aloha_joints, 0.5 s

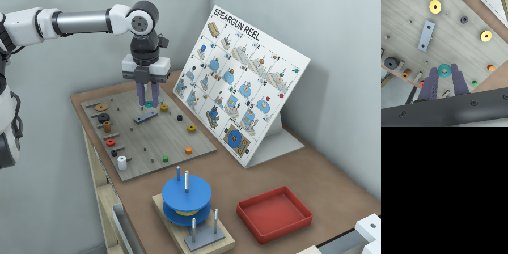R joints -74 98 79 119 79 96 96, 646 105 968, 1 1 -100, 62 -78 0, 25. Torso joints 614. Base. Camera 191 -638 1503, 51 64 -58, 78 -62 0
[-1.298, 1.703, 1.381, 2.070, 1.376, 1.676, 1.674, 0.23, 0.614, 0.000, 0.000, 0.000]

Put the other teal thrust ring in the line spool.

[-1.066, 1.795, 1.299, 2.213, 1.224, 1.647, 1.286, 0.14, 0.614, 0.000, 0.000, 0.000]
